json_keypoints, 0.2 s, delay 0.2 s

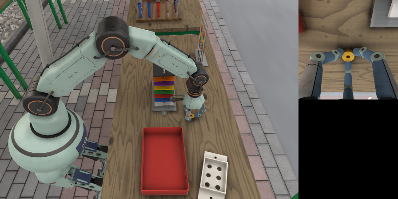R 552 69 17, 0 -1 -100, 49 87 -1, 25, tips 0 -20 146, 18 10 146, -18 10 146. Base. Camera 406 -568 823, -5 68 -73, 100 1 -5
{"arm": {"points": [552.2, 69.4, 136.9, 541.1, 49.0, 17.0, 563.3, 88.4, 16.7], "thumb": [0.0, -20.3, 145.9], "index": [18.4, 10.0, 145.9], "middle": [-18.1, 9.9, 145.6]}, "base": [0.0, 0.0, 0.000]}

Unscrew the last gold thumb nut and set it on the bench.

{"arm": {"points": [551.7, 69.4, 184.5, 536.7, 42.0, 64.7, 566.9, 95.4, 64.3], "thumb": [0.0, -29.2, 146.5], "index": [25.5, 13.8, 146.0], "middle": [-24.8, 14.2, 146.1]}, "base": [0.1, 0.0, 0.000]}
